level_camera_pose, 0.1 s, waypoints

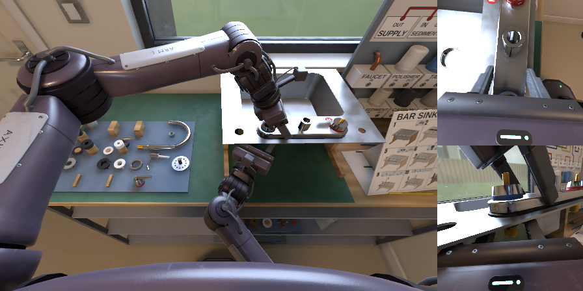R 150 444 380, 54 -19 82, 84 0 -55, 46. L 193 406 371, 57 82 0, 1 0 -100, 57. Base. Head 0 53. Camera 646, 0 80 60, 100 0 0
R538611345554481582584500445046 L548601343557582500501500400057 B500500500 E500500

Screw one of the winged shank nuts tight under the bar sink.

R537611345522480595597500477041 L548602343557582501501500400047 B500499500 E501497
